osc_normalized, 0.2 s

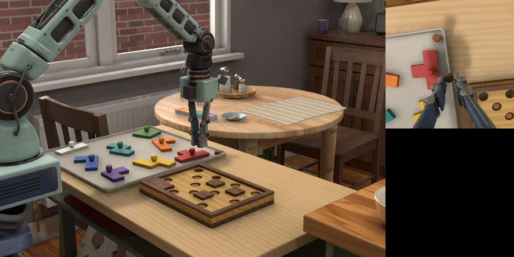R 586 -11 79, 0 0 -100, 14 -99 0, 19. Base. Camera -434 -1195 578, 62 73 -29, 76 -65 -1

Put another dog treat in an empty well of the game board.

[-0.126, -0.249, -0.002, -0.007, -0.009, 0.050, 0.78, 0.000, 0.000, 0.000]
